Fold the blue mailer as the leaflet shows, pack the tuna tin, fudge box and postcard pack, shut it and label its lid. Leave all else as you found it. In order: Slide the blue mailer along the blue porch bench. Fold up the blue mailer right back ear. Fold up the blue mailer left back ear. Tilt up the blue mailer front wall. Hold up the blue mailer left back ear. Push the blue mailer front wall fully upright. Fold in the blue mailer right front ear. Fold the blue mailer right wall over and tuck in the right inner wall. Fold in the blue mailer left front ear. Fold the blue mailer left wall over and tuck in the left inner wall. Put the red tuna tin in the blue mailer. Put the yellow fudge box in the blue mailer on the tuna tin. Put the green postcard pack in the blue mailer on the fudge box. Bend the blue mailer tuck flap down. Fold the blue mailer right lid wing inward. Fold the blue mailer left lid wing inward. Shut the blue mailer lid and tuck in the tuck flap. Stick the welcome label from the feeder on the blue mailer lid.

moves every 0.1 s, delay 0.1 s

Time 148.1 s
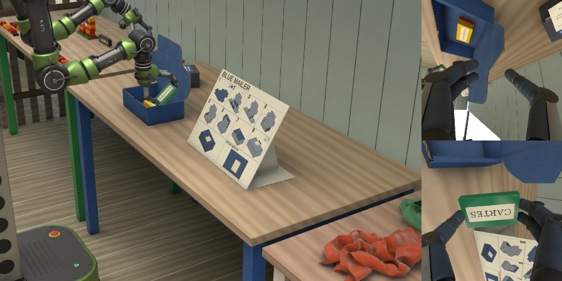C525 R459711813550575543558434548080t500449645i512547647m488546646e370676754 L434688904551576460562499578041t500529645i512472647m488472646e329672863

R482499564482449491500
R480502563479450492500
R478505562477451494500
R477509560473452496500
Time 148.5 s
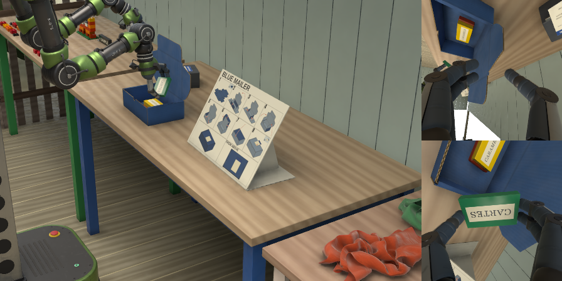C525 R453712834530582548514446583080t500449645i512547647m488546646e377675763 L434688905551576460562499578041t500529645i512472647m488472646e329672863

R477513557470454498500
R479518553466457500500 L499499499
R481521548464462503500
R486521539467469504500
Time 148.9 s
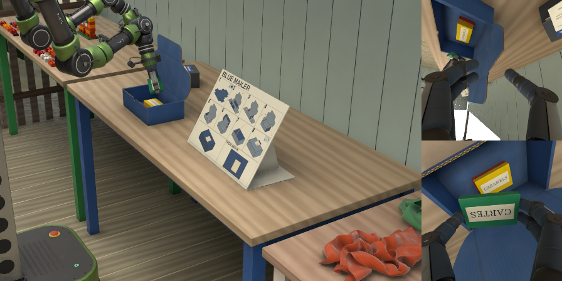C525 R446718851511596525469479593080t500449645i512547647m488546646e386668782 L434688905551576460562499578041t500529645i512472647m488472646e329672862

R490518529473478504500
R494512516483487503500
hold
hold
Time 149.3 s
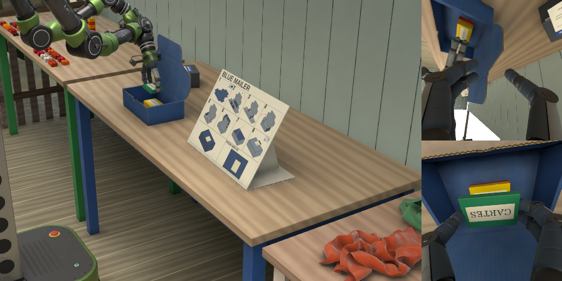C525 R444723859504600502451500587080t500449645i512547647m488546646e390660797 L434688905551576460562499578041t500529645i512472647m488472646e329672862

hold
hold
hold
R500510500
